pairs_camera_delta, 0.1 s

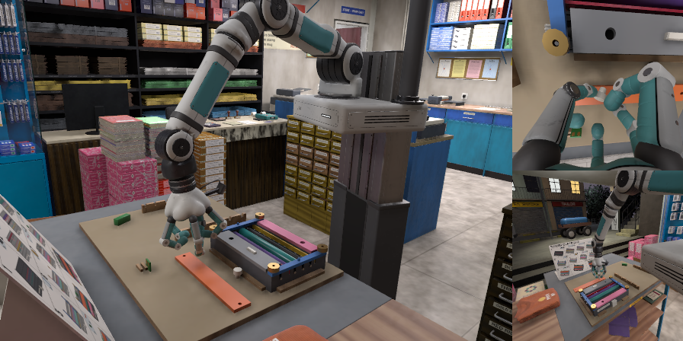R -143 184 897, 15 95 28, -25 31 -92, 24, tips 0 -15 146, 25 -8 109, 10 15 146, -16 22 109, -26 -8 109. Base. Camera 485, 2 -96 -27

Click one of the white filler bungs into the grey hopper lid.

position x=-9 y=+4 z=-14 rotation rx=-0.1 ry=+2.2 rz=+8.7 grip=-15 thumb thumb_x=+0 thumb_y=+3 thumb_z=-2 index index_x=+0 index_y=+0 index_z=+1 middle middle_x=-2 middle_y=-4 middle_z=-2 ring ring_x=+0 ring_y=+0 ring_z=+0 little little_x=+0 little_y=+0 little_z=+0 | base forward=+0 left=+0 turn_left=+0.0
